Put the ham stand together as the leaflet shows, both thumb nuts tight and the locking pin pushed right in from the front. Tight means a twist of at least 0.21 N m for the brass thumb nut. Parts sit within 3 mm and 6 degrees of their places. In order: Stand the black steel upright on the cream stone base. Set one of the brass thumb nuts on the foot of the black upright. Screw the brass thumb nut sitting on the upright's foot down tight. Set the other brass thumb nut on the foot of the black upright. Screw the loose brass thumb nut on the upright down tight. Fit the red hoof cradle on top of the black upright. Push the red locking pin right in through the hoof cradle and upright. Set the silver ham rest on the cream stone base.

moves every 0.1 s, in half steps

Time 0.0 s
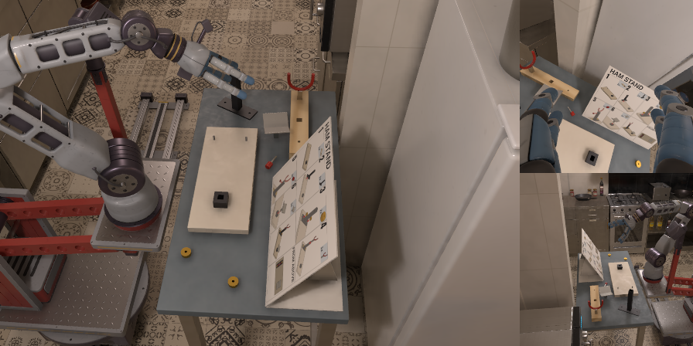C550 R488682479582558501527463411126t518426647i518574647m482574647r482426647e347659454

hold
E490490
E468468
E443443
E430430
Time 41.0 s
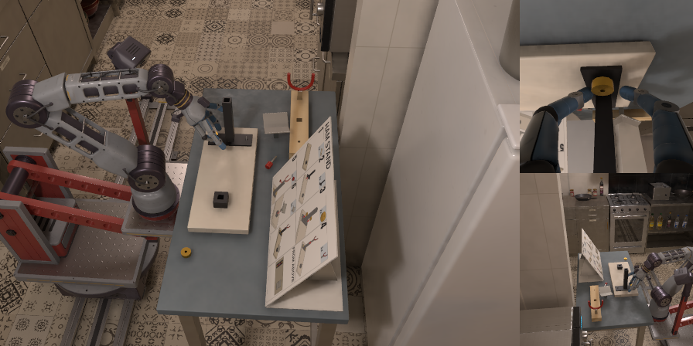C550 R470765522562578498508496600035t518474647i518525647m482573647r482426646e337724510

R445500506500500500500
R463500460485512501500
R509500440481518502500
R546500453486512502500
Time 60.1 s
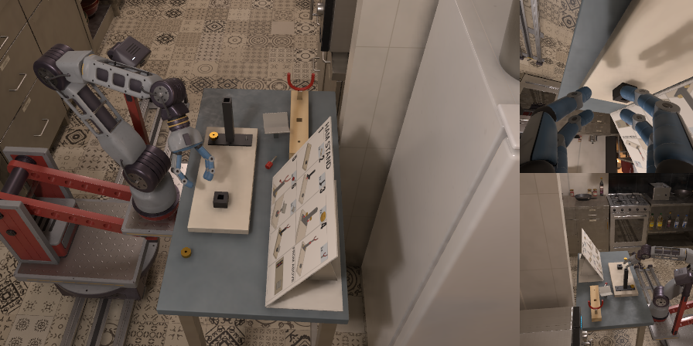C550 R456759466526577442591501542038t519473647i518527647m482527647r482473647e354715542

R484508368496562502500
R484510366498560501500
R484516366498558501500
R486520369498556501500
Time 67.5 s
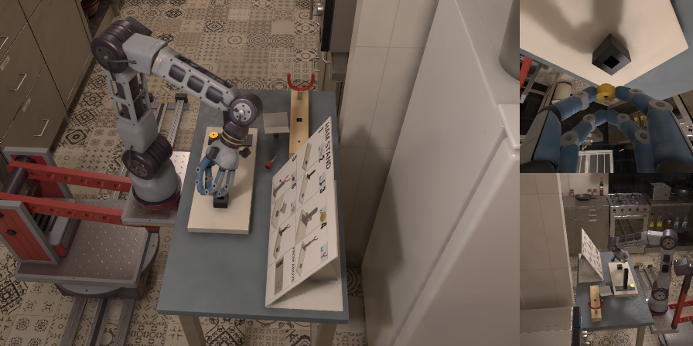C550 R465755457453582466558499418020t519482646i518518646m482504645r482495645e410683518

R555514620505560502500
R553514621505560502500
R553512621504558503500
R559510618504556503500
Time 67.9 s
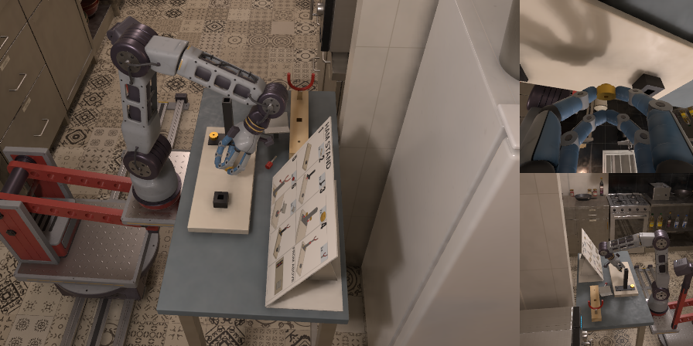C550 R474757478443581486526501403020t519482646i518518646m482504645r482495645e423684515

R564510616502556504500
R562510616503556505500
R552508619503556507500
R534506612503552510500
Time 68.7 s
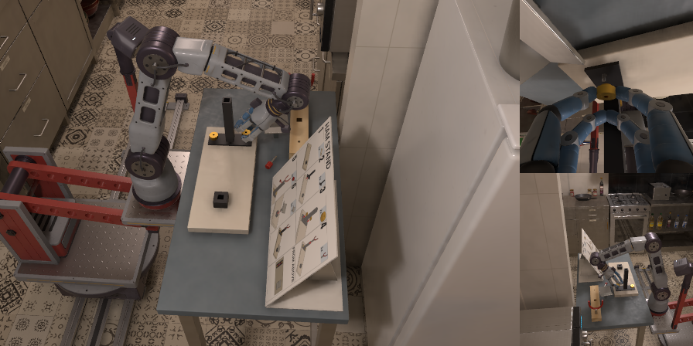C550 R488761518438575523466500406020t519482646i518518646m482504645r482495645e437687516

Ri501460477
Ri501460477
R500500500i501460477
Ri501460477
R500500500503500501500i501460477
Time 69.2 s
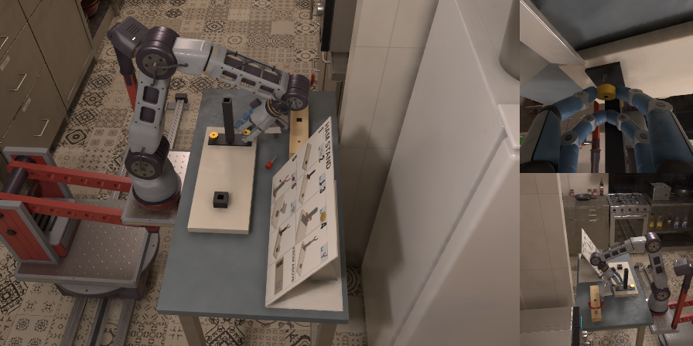C550 R488761518438575524465501406020t519482646i518518646m482504645r482495645e437687515

R501502502i501460477
R501504502i501460477
R499506503i501460477
Ri502460477
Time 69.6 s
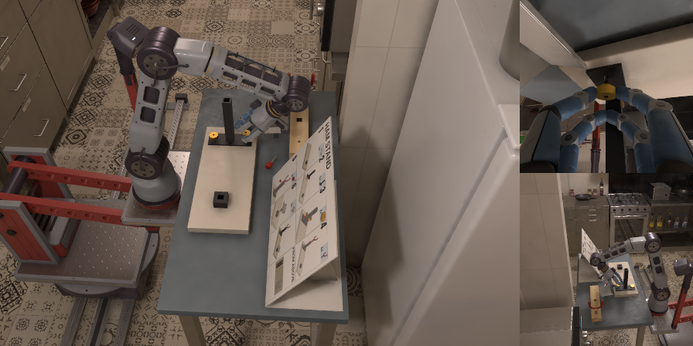C550 R488762518438575524465502406020t519482646i518518646m482504645r482495645e438687515

Ri502460477
Ri502460477
Rt499528486i502461477
Ri502461477
Ri502460477
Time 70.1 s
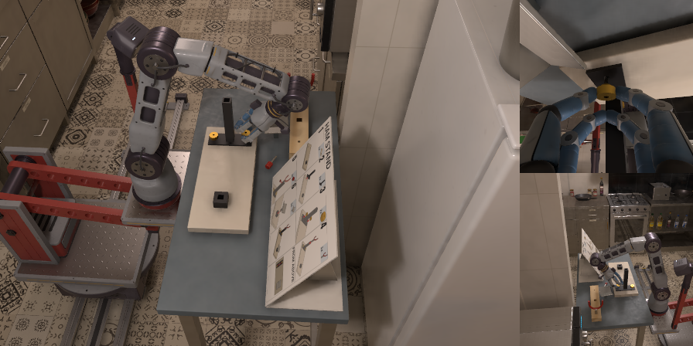C550 R488762518438575524465502406020t518482646i518518646m482504645r482495645e438687515

R502502499i502460477
Ri502460477
R502506499i502460477
R500506500i501461477
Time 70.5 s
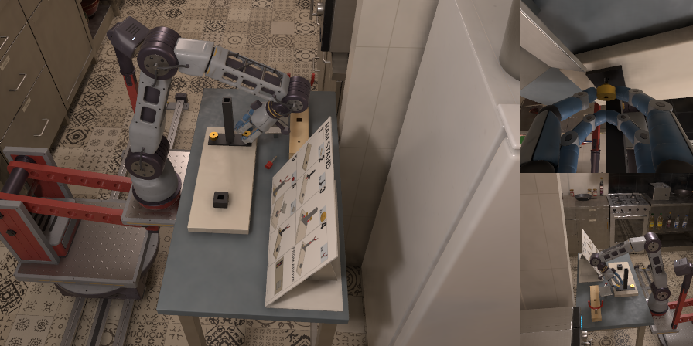C550 R488763518438575524465502406020t518482646i518518646m482504645r482495645e438687515

R500508500i501461477
R500508500i501460477
R500508500i501460477
Ri501460477
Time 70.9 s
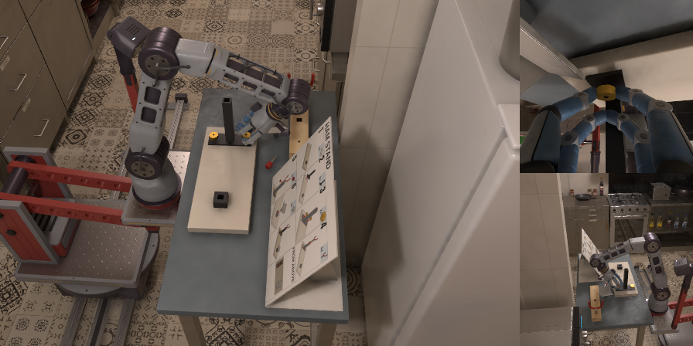C550 R488765518438575524465502406020t518482646i518518646m482504645r482495645e439687515

R500502500i501461477
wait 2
Rt500515494i501478491m500480489r500520489
Rt500499500i500499500m500499500r500501500
Ri500501500m500501500r500499500
hold
Rt500500499m500500499r500500499
Rt500499500i500500499
Rt500495500i500504500m500504500r500496500
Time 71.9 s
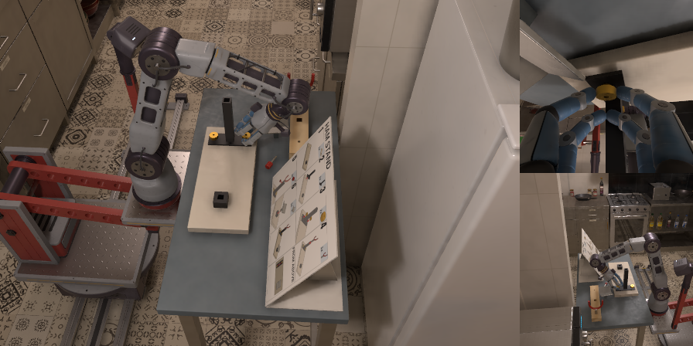C550 R488765518438575524465502406026t518479646i518521646m482507645r482492645e439687515

Rt500491501i500508500m500511501r500489501
Rt500493500m500515501r500485501
Rt500497500i500503500m500514501r500487501
Rt500501500i500499500m500510500
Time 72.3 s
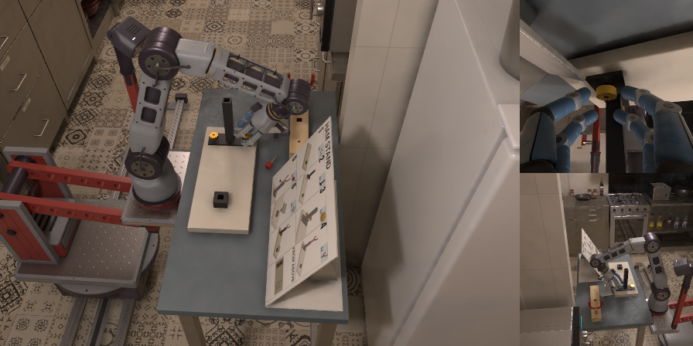C550 R488765518438575524465502406040t518472646i518528646m482518646r482480646e439687515

Rt500502500i500497500m500509501
R504500498t500503500m500508501
R509500496m500508501r500499500
R511502495m500507501
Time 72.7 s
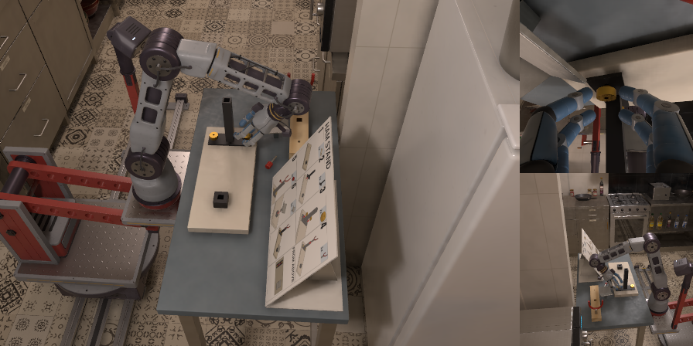C550 R489765518438575524465502406034t518475646i518525646m482526646r482476647e440687515

Rm500501500
R502500499m500498500
Rm500497500
hold
Rm500512500r500490500
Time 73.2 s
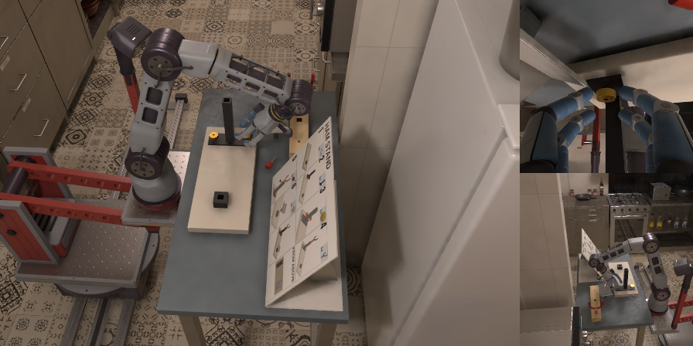C550 R490765518438575524465502406034t518475646i518525646m482525646r482475647e440688515

Rm500516502r500484502
Rm500517501r500483501
Rm500517500r500483500
Rm500514500r500484500
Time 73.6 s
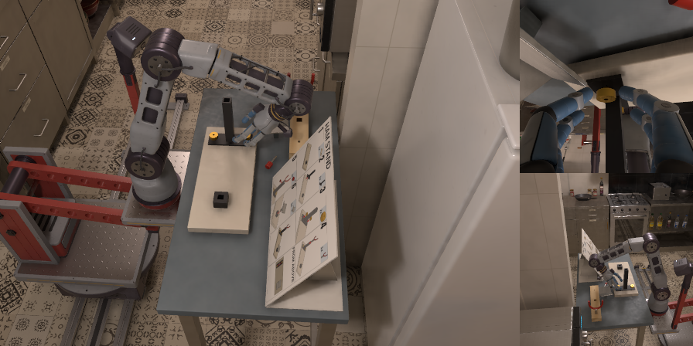C550 R490765518438575524465502406034t518475646i518525646m482543648r482458648e440688515

Rm500511500
Rm500508500r500491500
Rm500507500r500493500
Rm500506500r500493500
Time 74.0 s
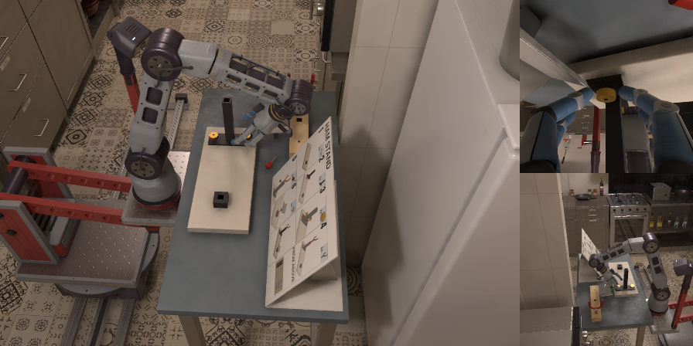C550 R490765518438575524465502406034t518475646i518525646m482556648r482444648e440688515

Rm500505500r500494500
Rm500505500r500494500
Rm500505500r500495500
Rm500505500r500495500
Rm500505500r500495499
R507498505504502498500m500505500r500495500
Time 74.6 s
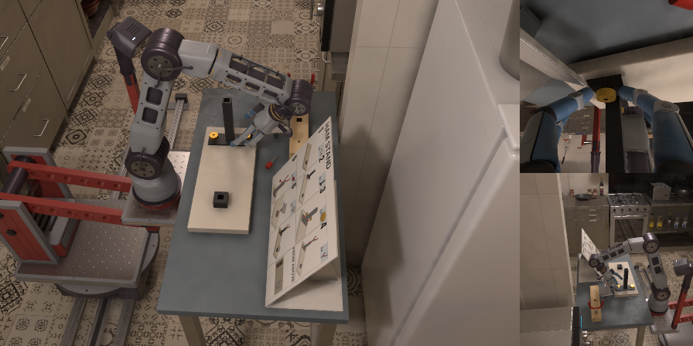C550 R490765518438575524465502406034t518475646i518525646m482565648r482435648e440688515

R518496518507508497500m500505499r500495499
R505496529510510497500m500505499r500495499
R473496535m500505499r500495499
R451498513498498501500m500504499
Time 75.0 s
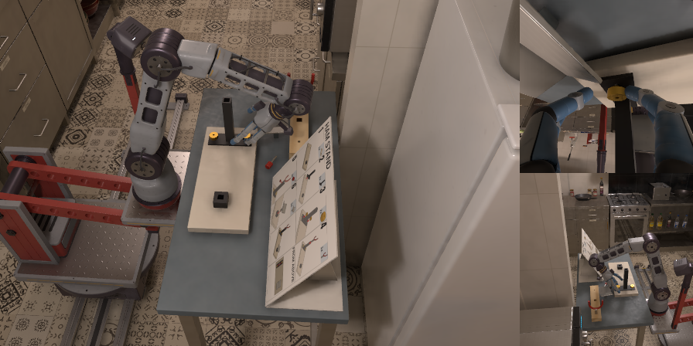C550 R490764522440574530461506408044t518475646i518535647m482571647r482429647e439687515

R455502471487486504500m500503499
R491504440483482506500m500502500
R532502442487488506500m500501500
R550500480500500500500
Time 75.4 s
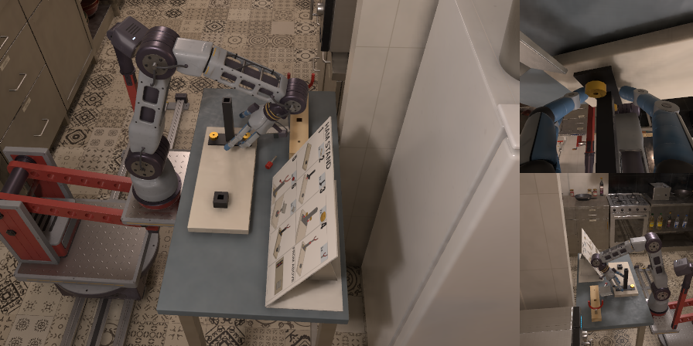C550 R487764515436574519469498405043t517466648i518525647m482574646r482426647e439687515

R542500529513514496500t501509499
R509498560517518494500
R469500557512512497500
R450500520500500500500
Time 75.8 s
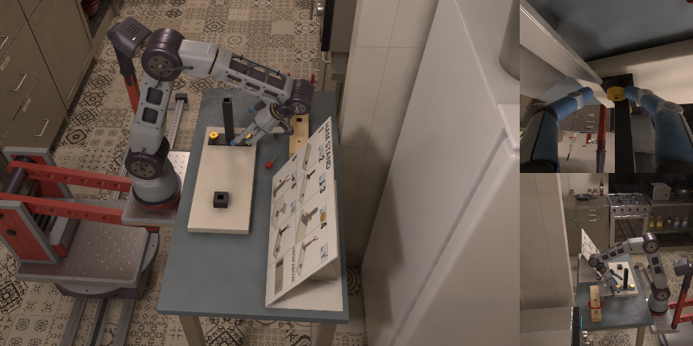C550 R490764522440574530462506408043t518475647i518535647m482574647r482426647e439687515

R455502471487488504500
R491504440483484506500
R532500442487488504500
R550500480500500500500
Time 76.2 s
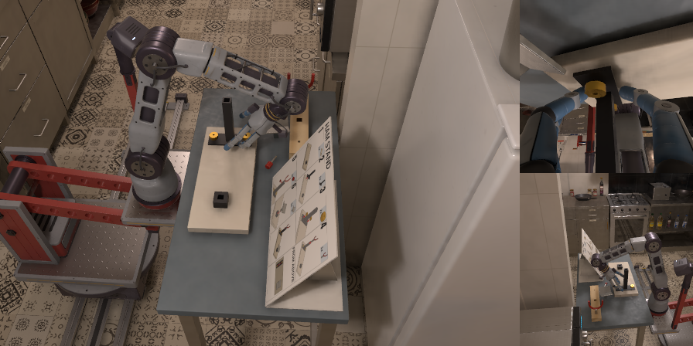C550 R487764515436575519469498405043t518466648i518525647m482574647r482426647e439687515

R543500530513514496500
R509500560519518493500
R468500558511512495500
R449498518500500500500
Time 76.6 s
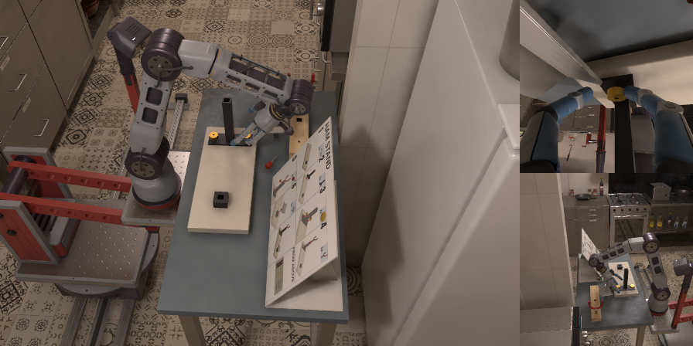C550 R491764521440575530462506408040t518475647i518531647m482574647r482426647e439687515

R455502471487488506500
R493504439481482507500
R532500442487488504500
R551500482500500500500
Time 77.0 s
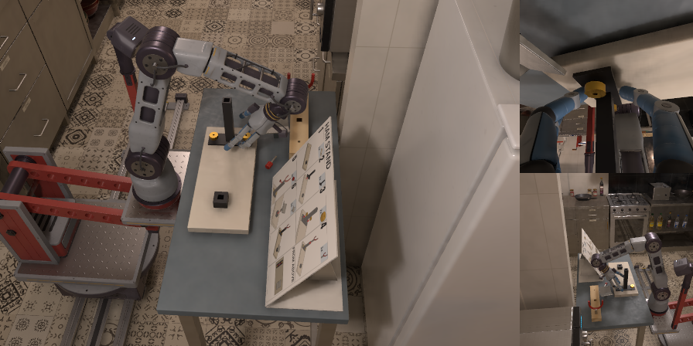C550 R487764515436575519470498405043t518466649i518525647m482574647r482426647e439687515

R543500530513514496500
R507500561517518494500
R468500558513512496500
R449500518500500500500
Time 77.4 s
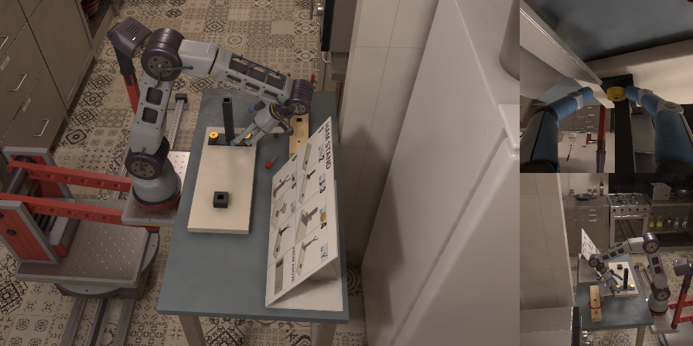C550 R491765521440574529462506408040t518475647i518531647m482574647r482426647e439687515

R457500470487488504500
R493502439481484507500
R532500442487488504500
R551502482500498500500
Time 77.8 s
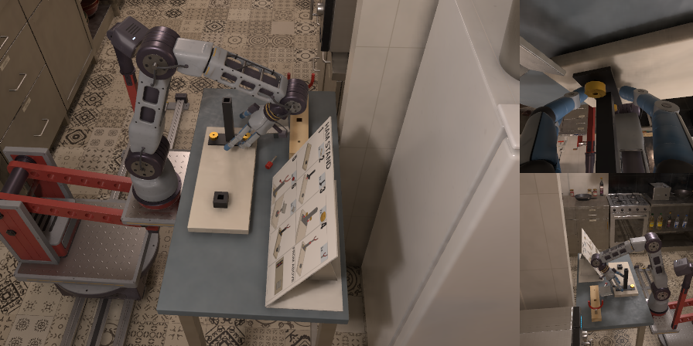C550 R486765516436575520468498405041t518469648i518525647m482574647r482426647e439687515

R543500530513514496500
R509500560519518493500
R468500558513512496500
R449500518500500500500
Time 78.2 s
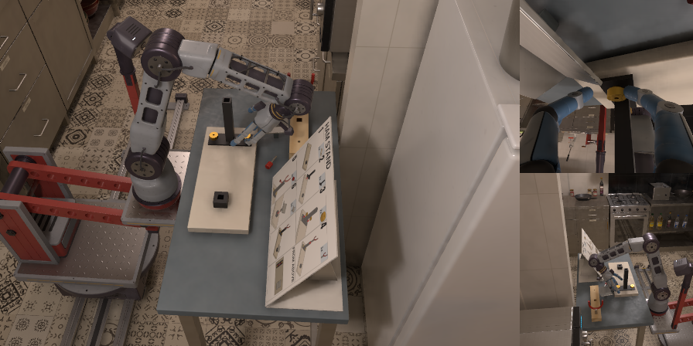C550 R490764522440574530462507408043t518475647i518535647m482574647r482426647e439687515

R455502471487488504500
R491502440481484507500
R532500442487488506500
R551500482500500500500
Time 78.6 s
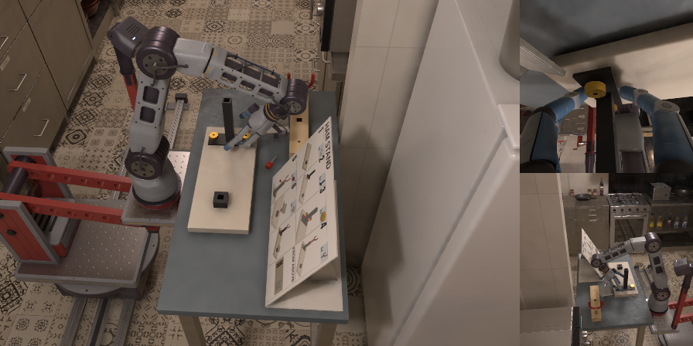C550 R487765515436574519469498405043t518466649i518525647m482574647r482426647e439687515

R543500530513514494500
R509498560517518494500
R468500558513512496500
R449500518500500500500
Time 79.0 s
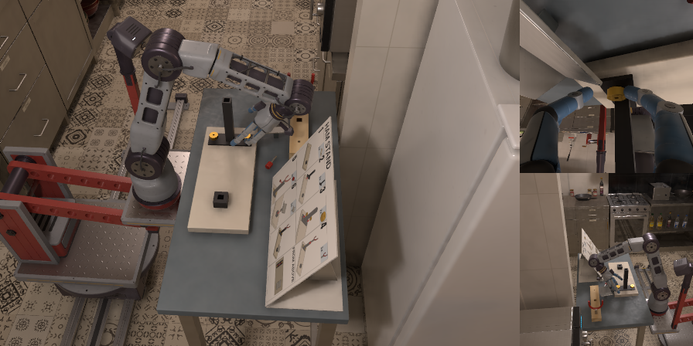C550 R490765522440574530461506408044t518475647i518535647m482574647r482426647e439687515

R455502471487488504500
R493502439481482507500
R532500442487488506500
R546500462495494503500
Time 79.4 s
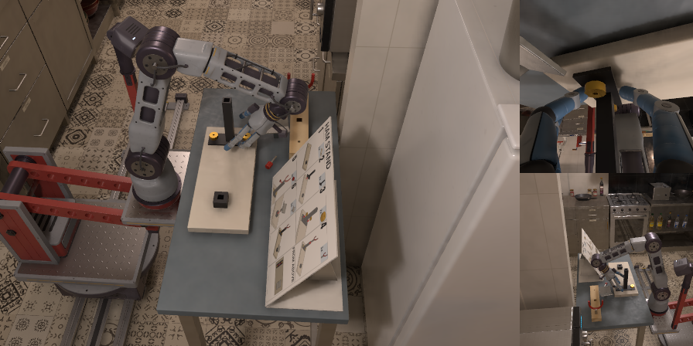C550 R487765515436575519469498405043t518466649i518525647m482574647r482426647e439687515

R532502478
R509500491
hold
hold
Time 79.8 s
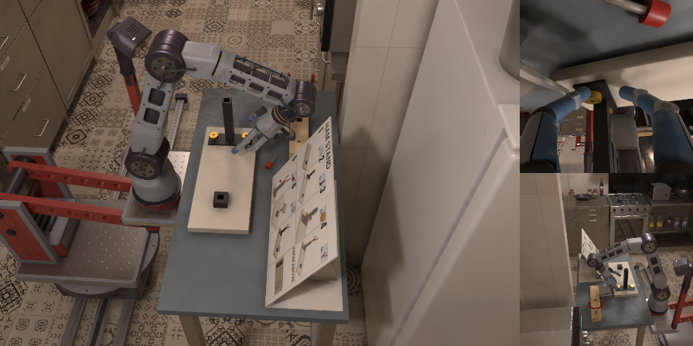C550 R491765512436575518470497405038t518471648i518525646m482574647r482426647e443688514

R507500534510510497500
R509500565519518493500
R484498570519516493500
R454498542
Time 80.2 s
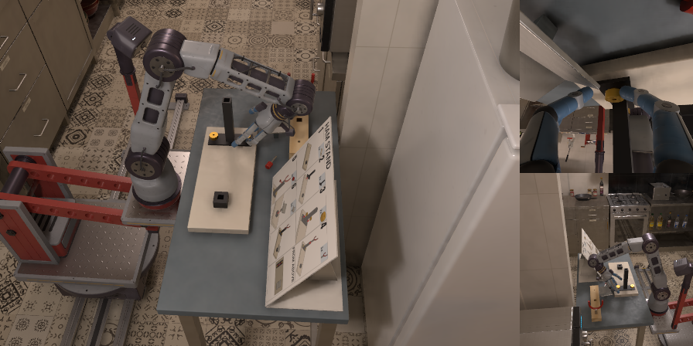C550 R491765521440575529462506408040t518475647i518531647m482574647r482426647e440688515

R449500496493494503500
R470502452481484507500
R514502438483484506500
R546500456
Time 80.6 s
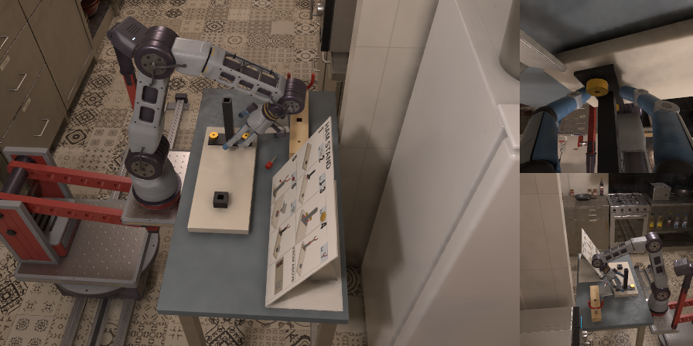C550 R485765516436575519469498405041t518469648i518525647m482574647r482426647e437687515

R551502504507508497500
R528500549517518494500
R486498564517516494500
R455500544
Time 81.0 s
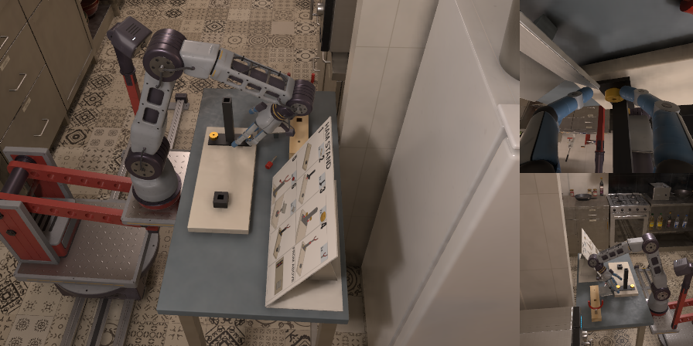C550 R491765521440575529462506408040t518475647i518531647m482574647r482426647e440688515

R449500496493494503500
R470502452481484507500
R514500436483484506500
R546500456
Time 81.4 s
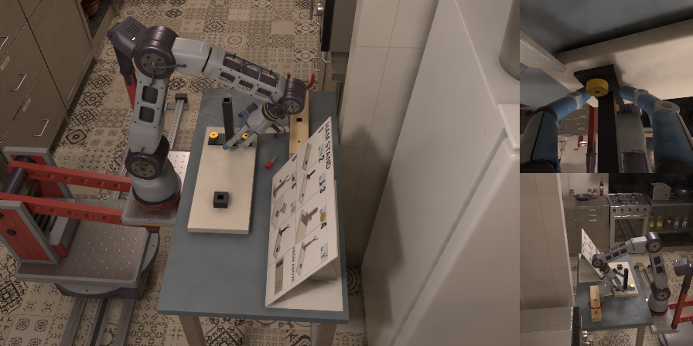C550 R485765516436575519469498405040t518469648i518525647m482574647r482426647e437687515

R551502504508508498500
R528500549517518494500
R486498564517516494500
R456500543
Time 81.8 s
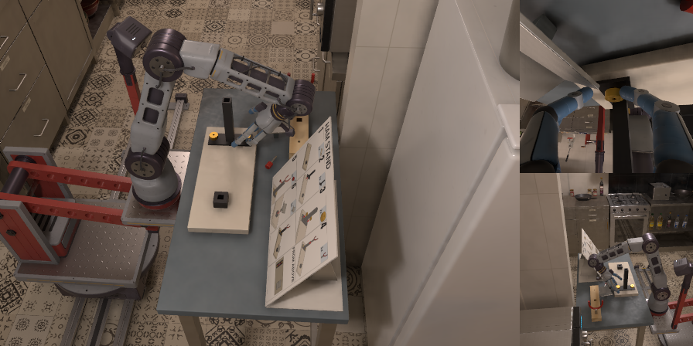C550 R491765521440574529462506408040t518475647i518531647m482574647r482426647e440688515

R449500496495494503500
R470502452483484506500
R512502437483484506500
R546500456
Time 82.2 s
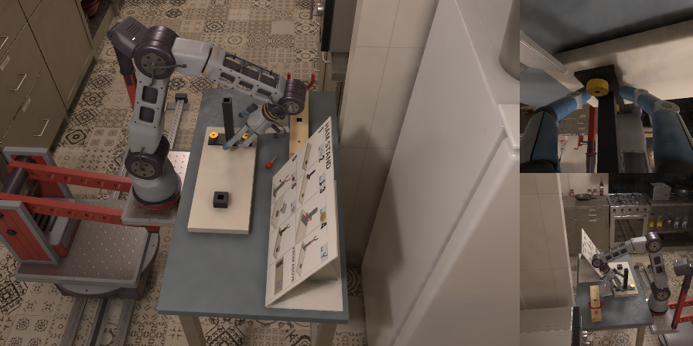C550 R485765516436575520469499405040t518469648i518525647m482574647r482426647e437687515

R551500504505506497500
R530500548517518494500
R486500564517518494500
R456500543508508498500
